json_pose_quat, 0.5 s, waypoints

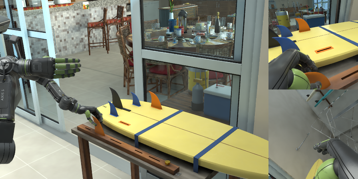R 409 -336 1355, 85 51 -13, 52 -85 11, 96, tips 15 -12 123, 21 106 124, 4 106 125, -13 107 122, -28 104 102. L 490 203 842, 44 -41 -80, -83 -52 -20, 25, tips 15 -27 125, 21 -67 125, 4 -66 125, -13 -67 122, -28 -69 109. Base. Camera 501 -1487 1630, 12 94 -33, 99 -14 -5
{"right": {"position": [0.409, -0.336, 1.355], "rotation": [0.141, -0.713, -0.237, -0.644], "gripper": 0.096, "thumb": [0.015, -0.012, 0.123], "index": [0.021, 0.106, 0.124], "middle": [0.004, 0.106, 0.125], "ring": [-0.013, 0.107, 0.122], "little": [-0.028, 0.104, 0.102]}, "left": {"position": [0.490, 0.203, 0.842], "rotation": [0.066, 0.813, -0.487, 0.311], "gripper": 0.025, "thumb": [0.015, -0.027, 0.125], "index": [0.021, -0.067, 0.125], "middle": [0.004, -0.066, 0.125], "ring": [-0.013, -0.067, 0.122], "little": [-0.028, -0.069, 0.109]}, "base": [0.000, 0.000, 0.000]}

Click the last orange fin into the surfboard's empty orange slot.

{"right": {"rotation": [0.141, -0.713, -0.238, -0.645]}, "left": {"position": [0.488, 0.205, 0.832], "rotation": [0.071, 0.812, -0.490, 0.308], "gripper": 0.014, "thumb": [0.015, -0.033, 0.125], "index": [0.021, -0.062, 0.125], "middle": [0.004, -0.061, 0.125], "ring": [-0.013, -0.062, 0.122], "little": [-0.028, -0.064, 0.109]}}
